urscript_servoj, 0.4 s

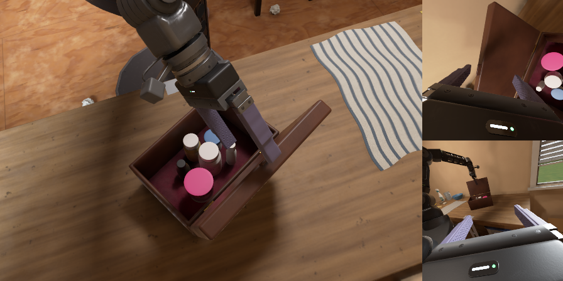R joints -62 -44 -89 109 16 76 74, 394 -312 321, 34 92 -19, 94 -34 2, 110. L joints 3 15 -22 86 123 -51 -16, 531 609 319, 20 65 -73, -22 -70 -68, 110. Torso joints 531. Camera 740 680 791, -37 -25 -90, -45 89 -6
servoj([-1.0743, -0.7755, -1.5543, 1.9001, 0.2850, 1.3349, 1.2871]) # right
rq_move(0) # right
servoj([0.0517, 0.2645, -0.3882, 1.5072, 2.1518, -0.8892, -0.2821]) # left
rq_move(0) # left
set_torso([0.531])

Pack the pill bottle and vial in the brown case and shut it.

servoj([0.0737, 0.3479, -0.4566, 1.4732, 2.1986, -0.7925, -0.2990]) # left
